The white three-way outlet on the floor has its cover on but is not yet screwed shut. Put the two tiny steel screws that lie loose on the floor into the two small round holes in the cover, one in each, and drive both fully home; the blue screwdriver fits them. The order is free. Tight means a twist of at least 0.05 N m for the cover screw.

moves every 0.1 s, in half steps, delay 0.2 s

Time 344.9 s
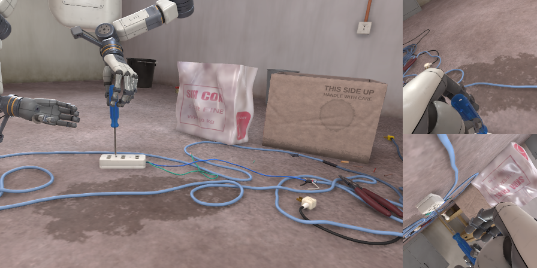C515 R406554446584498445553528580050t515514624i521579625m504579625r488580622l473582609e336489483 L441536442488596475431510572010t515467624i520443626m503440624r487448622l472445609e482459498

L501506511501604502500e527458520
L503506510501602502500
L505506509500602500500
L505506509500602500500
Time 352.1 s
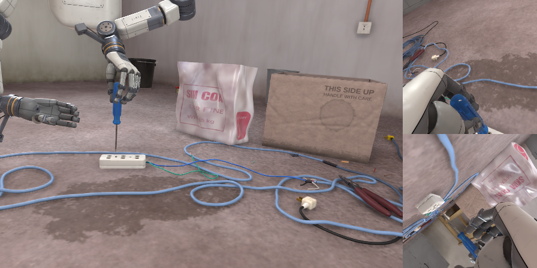C515 R406554446584498446553528580050t515514624i521579625m504579625r488580622l473582609e336488483 L443534445493596472413508549010t515466623i521442626m503439624r487448622l472445609e482462500

L498502496499394498500e404534466
L499502498501424497500
L497500499502466499500
L500500500
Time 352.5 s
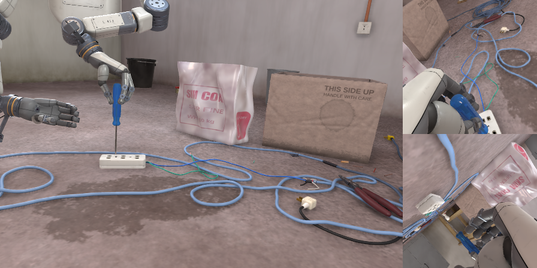C515 R406554446584498446553528580050t515514624i521579625m504579625r488580622l473582609e336489483 L443535444515596475404508473010t515466623i521443626m503439624r487448622l472445609e462472492

hold
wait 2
L501500497
L503502496
L502504499
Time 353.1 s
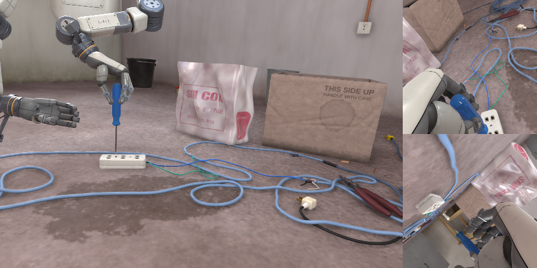C515 R406554446584498445553528580050t515514624i521579625m504579625r488580622l473582609e336489483 L443535445517596477406508466010t515466623i521443626m503439624r487448622l472445609e457473490

L500504500
L500506500
L500506500500508500500
L502504499498544501500
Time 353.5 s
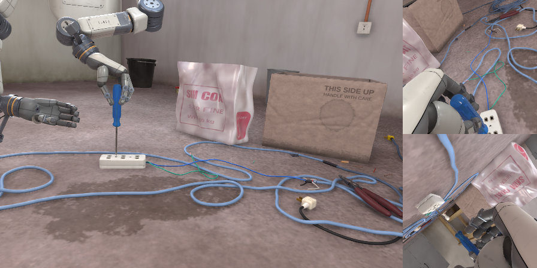C515 R406554446584498446553528580050t515514624i521579625m504579625r488580622l473582609e336489483 L443536444517596477406508466010t515466623i521443626m503439624r487448622l472445609e457473490

L504504498500584500500
L503506501500604500500e591464528
L501506502501608502500
L502504504503606501500e589444538
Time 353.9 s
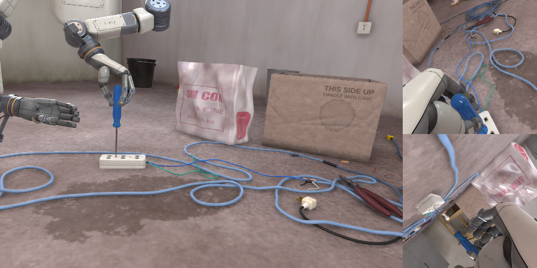C515 R406554446584498446553528580050t515514624i521579625m504579625r488580622l473582609e336489483 L444536443509595472400509496010t515466623i521442626m503439624r487448622l472445609e465471493

L501504502503608501500
L500506500501608502500e570440544
L498506501500608500500
L499506503500606500500e540446528
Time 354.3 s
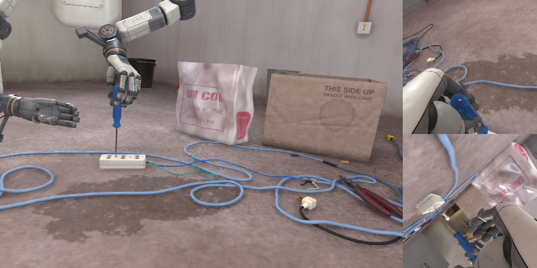C515 R406554446584498445553528580050t515514624i521579625m504579625r488580622l473582609e336489483 L443536443487596474427508568010t515466623i521442626m503439624r487448622l472445609e484460501

L499506503500602500500
L500506500500604500500t499471487i499515494m502516492
L500506500501604502500
L499504503502602499500
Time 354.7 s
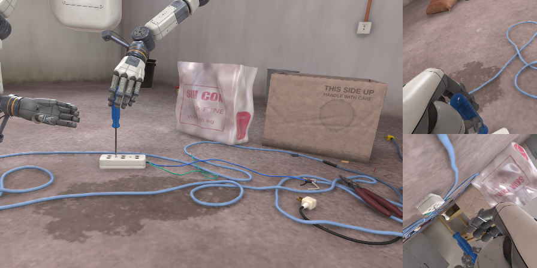C515 R406554446584497446553528580050t515514624i521579625m504579625r488580622l473582609e336489483 L442536443473596490496509600010t515466623i521442626m503439624r487448622l472445609e493448506

L499504503500602500500
L499506503500598500500
L497506504500588500500
L496504502500578500500
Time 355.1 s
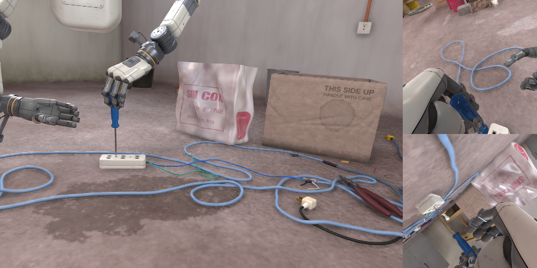C515 R406554446584498446553528580050t515514624i521579625m504579625r488580622l473582609e336489483 L442536443474596512566508575010t515466623i521442626m504439624r487448622l472445609e488447498

L499496503500548500500
L499490503500510500500
L501490502500464500500
L504494503500428500500
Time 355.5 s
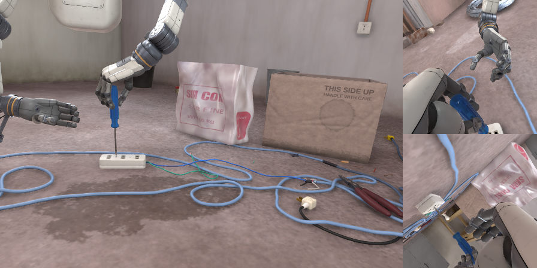C515 R406554446584498446553528580050t515514624i521579625m504579625r488580622l473582609e336489483 L442536444484596524594508532010t514466623i521443626m504439624r487448622l472445609e476452488

L505496504500408500500
L502498504500402500500t503472488
L501496502498402501500
L501496502498402501500
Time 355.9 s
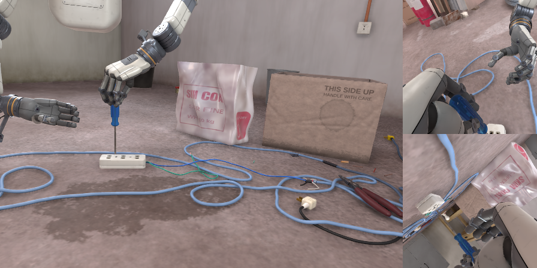C515 R406554446584498445553528580050t515514624i521579625m504579625r488580622l473582609e336489483 L442534444475596514572508569010t512466623i521443626m504438624r487448622l472445609e488446498

L501498502500402500500t504471487
L502502504501402497500
L502502504501402497500
L502502504499400498500
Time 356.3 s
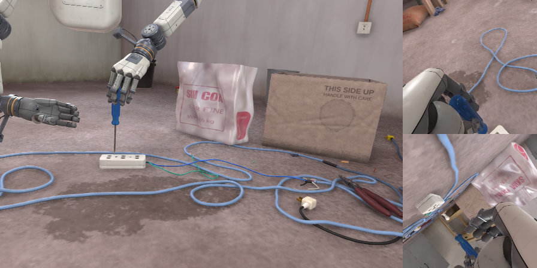C515 R406554446584498446553528580050t515514624i521579625m504579625r488580622l473582609e336489483 L442534444471595493506509599010t512466623i521443626m504438624r487448622l472445609e494445506

L502500504499400498500
L499500503501396497500t505471487e433562453
L500502500501396497500
L499502498499396498500e411556455
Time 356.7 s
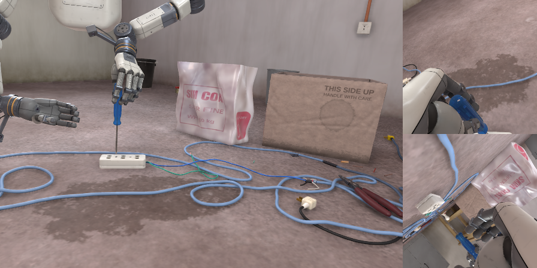C515 R406554446584498446553528580050t515514624i521579625m504579625r488580622l473582609e336489483 L443534444483596476437508577010t512466623i521443626m504438624r487448622l472445609e487457503

L499504498499394498500
L496502497501394497500
L496502500502408499500e414528472
L498500501500448500500
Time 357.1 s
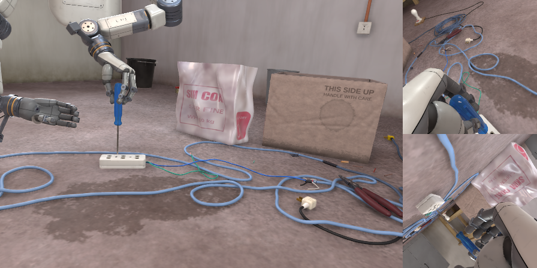C515 R406554446584498445553528580050t515514624i521579625m504579625r488580622l473582609e336489483 L444534444505596471401508509010t513466623i521443626m504438624r487448622l472445609e469469494

L500500500499484498500t506471487
hold
hold
L496500497
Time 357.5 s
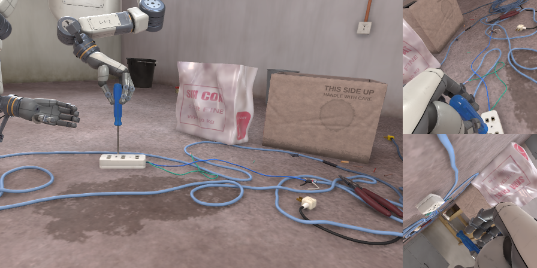C515 R406554446584498445553528580050t515514624i521579625m504579625r488580622l473582609e336488483 L444535445517596477406509466010t513466623i521443626m504438624r487448622l472445609e458473491

L491502496
L491504496
L496504497
L500504500
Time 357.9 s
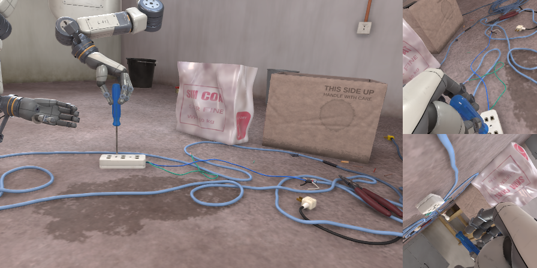C515 R406554446584498446553528580050t515514624i521579625m504579625r488580622l473582609e336488483 L443535444518596477406509467010t515466623i521443626m504439624r487448622l472445609e457473490

L500506500500508500500
L503506501500544500500
L505504502501584502500e578478521
L505504504501602502500
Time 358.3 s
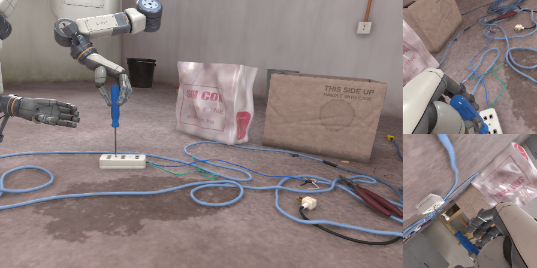C515 R406554446584498446553528580050t515514624i521579625m504579625r488580622l473582609e336488483 L442536444517596476405509469010t515466623i521443626m504439624r487448622l472445609e456473490

L503504505501606502500e593454533
L503504505501608502500
L505504504501608502500e586438544
L505504504500606500500
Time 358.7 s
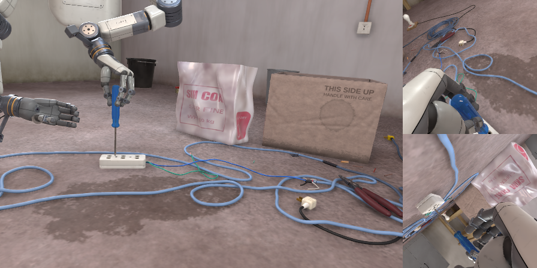C515 R406554446584498445553528580050t515514624i521579625m504579625r488580622l473582609e336489483 L442536444498596470407509535010t517466623i521442626m504439624r487448622l472445609e474466496

L504504503500604500500e559438541
L503504501501604502500
L502504499501604502500t501471487i499516494
L503504501500600500500
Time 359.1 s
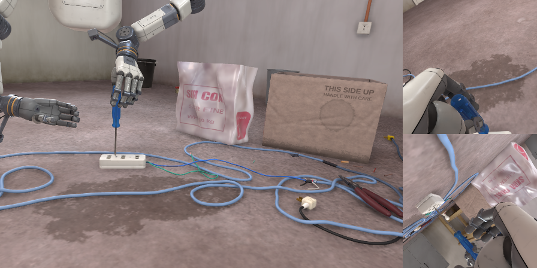C515 R406554446584498445553528580050t515514624i521579625m504579625r488580622l473582609e336489483 L443536444478596480459510591010t517466623i521442626m504439624r487448622l472445609e490453505

L503504501500600500500
L502504499500598500500
L504504498500600500500t500471487
L502504499502594499500
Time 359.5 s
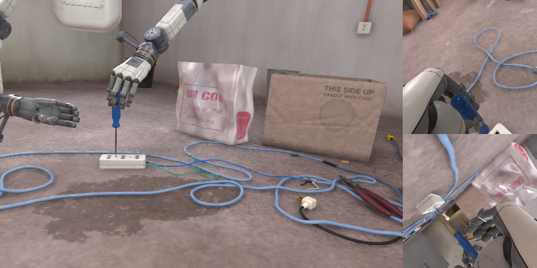C515 R406554446584498446553528580050t515514624i521579625m504579625r488580622l473582609e336489483 L443536444471596500531509595010t517466623i521442626m504439624r487448622l472445609e493446506

L500504500502588499500
L499506498500580500500
L498498501500558500500
L499490503
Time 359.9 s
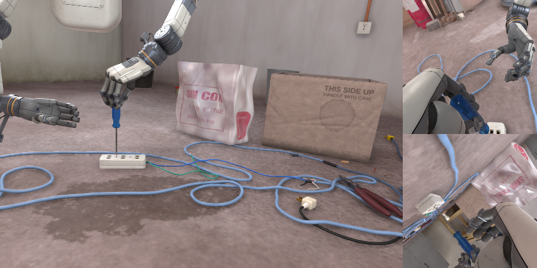C515 R406554446584498446553528580050t515514624i521579625m504579625r488580622l473582609e336489483 L443536444478596519584509553010t517466623i521442626m504439624r487448622l472445609e484450494

L501490502500482500500
L499494503501444497500
L500496504501422497500
L500496504499412498500
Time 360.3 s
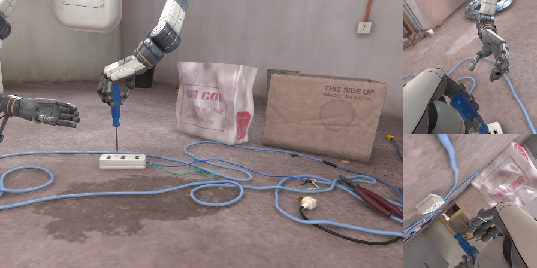C515 R406554446584498446553528580050t515514624i521579625m504579625r488580622l473582609e336489483 L443535444482596523593509536010t516466623i521443626m504439624r487448622l472445609e479451491

L500496504500406500500
L497496504498404501500
L496498502498404501500t500471487
L499498503498400501500e506520519
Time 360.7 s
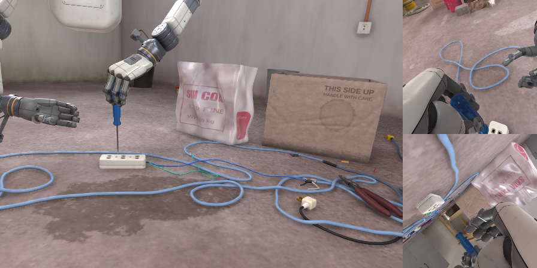C515 R406554446584498445553528580050t515514624i521579625m504579625r488580622l473582609e336489483 L443534444473596508553507585010t516466623i521443626m504439624r487448622l472445609e492444502

L502500504501400497500e498552522
L503504505503400496500
L500502504501400497500e461562476
L498500501499398498500
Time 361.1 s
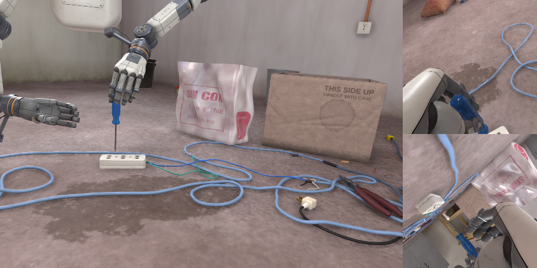C515 R406554446584498446553528580050t515514624i521579625m504579625r488580622l473582609e336489483 L442534444474596487482508598010t515466623i521443626m504439624r487448622l472445609e493448507

L499500498499398498500e427560451
L496502497499394498500
L497502495499394498500
L498502496499394498500e404548462
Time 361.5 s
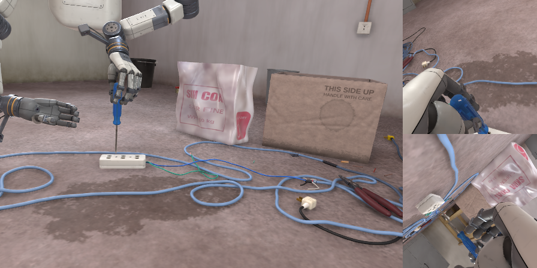C515 R406554446584498445553528580050t515514624i521579625m504579625r488580622l473582609e336489483 L443534445489596474420507559010t515466623i521443626m504439624r487448622l472445609e483461500

L498502496501394497500
L496502497502416499500
L498502501500462500500
hold
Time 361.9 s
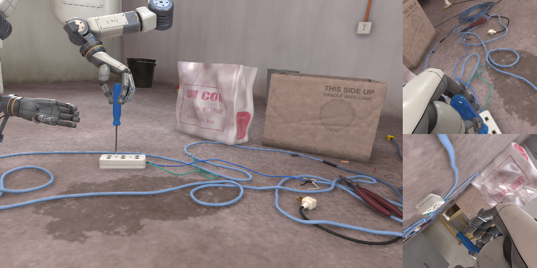C515 R406554446584498446553528580050t515514624i521579625m504579625r488580622l473582609e336488483 L443535444512596474402508484010t515466623i521443626m504439624r487448622l472445609e462472492

hold
L501500497
L502502495500500500500
hold
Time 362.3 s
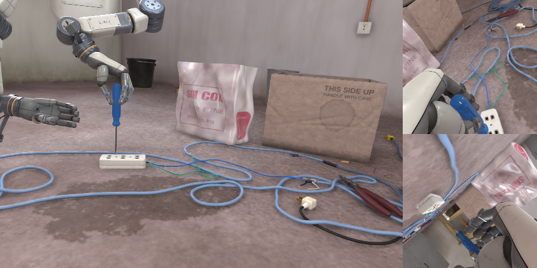C515 R406554446584498446553528580050t515514624i521579625m504579625r488580622l473582609e336488483 L443535445516596477406508467010t515466623i521443626m504439624r487448622l472445609e458474491

L501502497
L500506500
L500508500500508500500
L502506499500544500500e539490508
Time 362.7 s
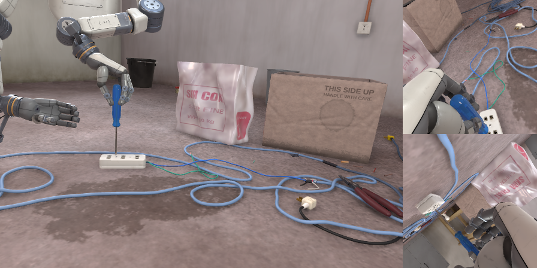C515 R406554446584498446553528580050t515514624i521579625m504579625r488580622l473582609e336488483 L443536444516596477406508467010t515466623i521443626m504439624r487448622l472445609e457473491

L503504501500584500500
L504504503500604500500e592464530
L501504502503608501500
L501506502503606501500e586446537
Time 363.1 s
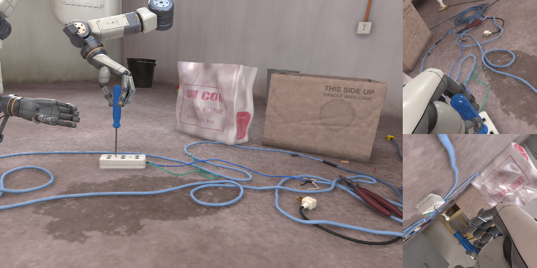C515 R406554446584498445553528580050t515514624i521579625m504579625r488580622l473582609e336489483 L443536443506596472401508508010t515466623i521443626m504439624r487448622l472445609e465471493

L501506502500606500500
L501506502500610500500e572438545
L499504503503608501500
L499504503503606501500t502471487
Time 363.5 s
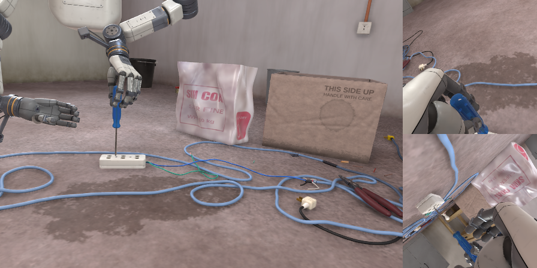C515 R406554446584497445553528580050t515514624i521579625m504579625r488580622l473582609e336488483 L443536443485596476435509576010t515466623i521443626m504439624r487448622l472445609e484460501

L501506502500604500500e523454508
L500506500498602501500
L501506502500602500500
L499504503500602500500
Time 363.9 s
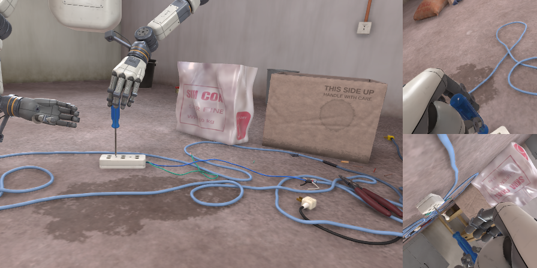C515 R406554446584497445553528580050t515514624i521579625m504579625r488580622l473582609e336489483 L442536443473596494507508599010t516466623i521443626m504439624r487448622l472445609e493448506

L499504503500604500500
L499506503500598500500
L499506503502594499500
L499502503502576499500
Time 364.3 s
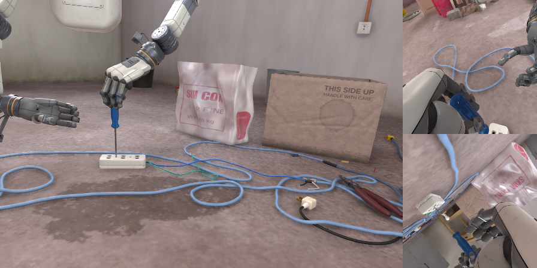C515 R406554446584498446553528580050t515514624i521579625m504579625r488580622l473582609e336489483 L442536443476596514573508567010t516466623i521443626m504439624r487448622l472445609e488446498

L497494504500542500500
L499488503500502500500
L503490501500456500500
L504496503500422500500
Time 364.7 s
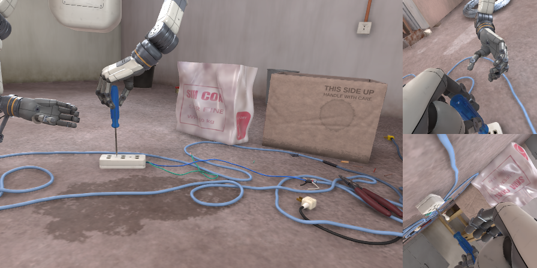C515 R406554446584498446553528580050t515514624i521579625m504579625r488580622l473582609e336489483 L442535444484596523595508531010t515466623i521443626m504439624r487448622l472445609e476451488

L502498504498406501500
L501496502498400501500
L501498502500400500500
L501498502500400500500
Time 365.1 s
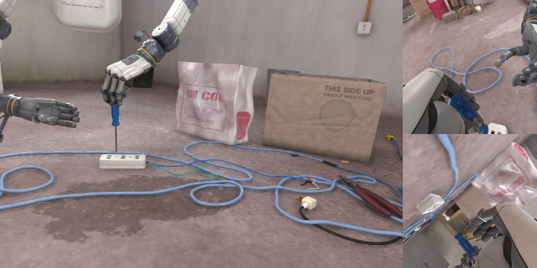C515 R406554446584498445553528580050t515514624i521579625m504579625r488580622l473582609e336489483 L442535444474596511563508577010t515466623i521443626m504439624r487448622l472445609e489446499

L502498504500402500500
L503500505499400498500
L504502503501398497500
L501502502501396497500
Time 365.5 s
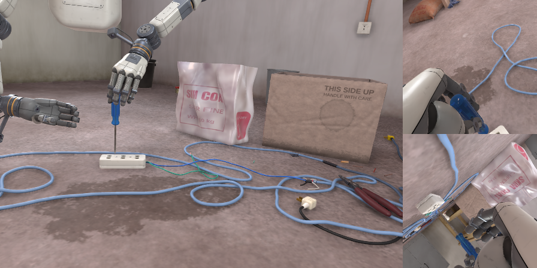C515 R406554446584498446553528580050t515514624i521579625m504579625r488580622l473582609e336489483 L442534444473596490492508599010t515466623i521443626m504439624r487448622l472445609e494446506

L501502502501394497500e440564458
L499502503499396498500
L497502499499394498500e417560452
L499502498501396497500
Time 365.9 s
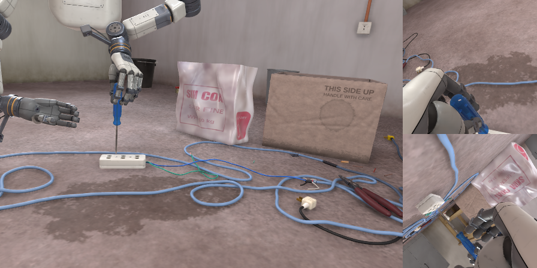C515 R406554446584498445553528580050t515514624i521579625m504579625r488580622l473582609e336489483 L443534444488596474425508565010t515466623i521443626m504439624r487448622l472445609e486458502

L498500496501394497500
L499502498499394498500e405536468
L498502501500422500500
L498500501500466500500
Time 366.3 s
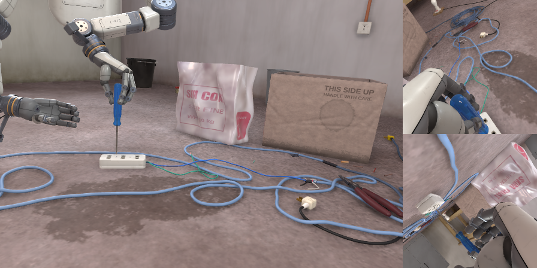C515 R406554446584498446553528580050t515514624i521579625m504579625r488580622l473582609e335489483 L444535444510596474401508492010t515466623i521443626m504439624r487448622l472445609e467471494

hold
hold
hold
L500502496
hold
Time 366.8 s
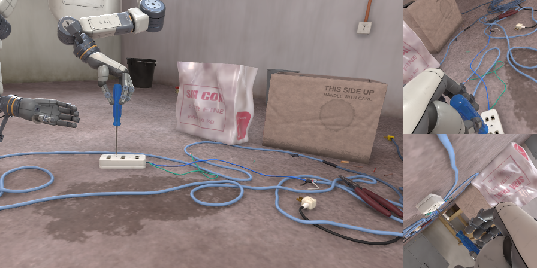C515 R406554446584498445553528580050t515514624i521579625m504579625r488580622l473582609e336489483 L444535445516596477406508468010t515466623i521443626m504439624r487448622l472445609e458473491

L498502496
L499502498
L500506500
L500508500500506500500
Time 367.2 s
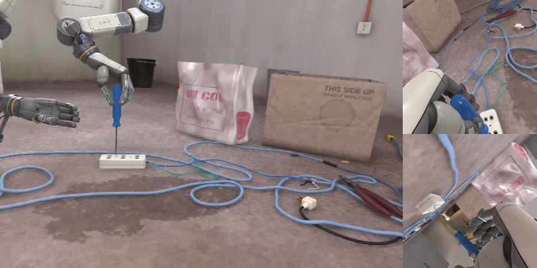C515 R406554446584498446553528580050t515514624i521579625m504579625r488580622l473582609e336489483 L443536444516596477406508468010t515466623i521443626m504439624r487448622l472445609e458473491

L502506499500542500500
L502504499500584500500t501470486m501516493e573478521
L503504501500604500500
L502504504502608499500e592454534
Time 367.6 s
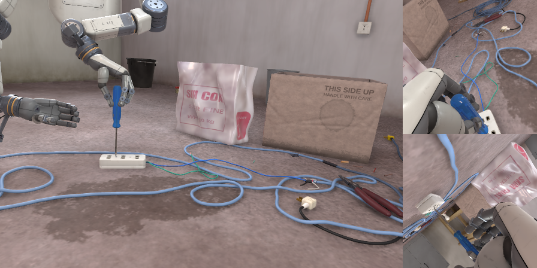C515 R406554446584498446553528580050t515514624i521579625m504579625r488580622l473582609e336489483 L444536444511596474401508488010t516466623i521443626m504439624r487448622l472445609e460473492

L502504504503610501500
L501506502503608501500e583440543
L501506502500608500500
L499506503500610500500e558438539
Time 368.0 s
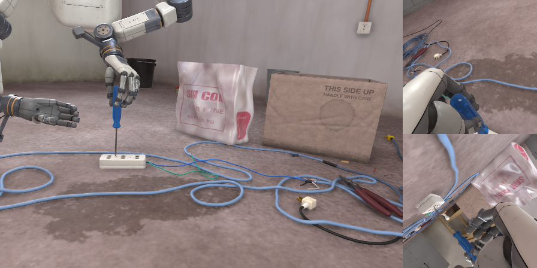C515 R406554446584498445553528580050t515514624i521579625m504579625r488580622l473582609e336489483 L443536443490596474422509562010t516466623i521443626m503439624r487448622l472445609e480463499

L499504503501606502500
L500506500501602502500
L500506500500602500500
L501504502500604500500
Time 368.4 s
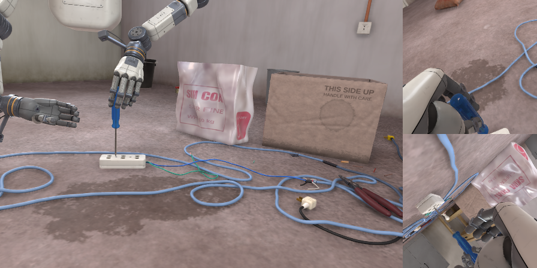C515 R406554446584497446553528580050t515514624i521579625m504579625r488580622l473582609e336488483 L442536443474596489488509599010t516466623i521443626m503439624r487448622l472445609e492451506

L499504503500604500500
L499506503500602500500e462520455
L498506501500596500500
L499506503502590499500
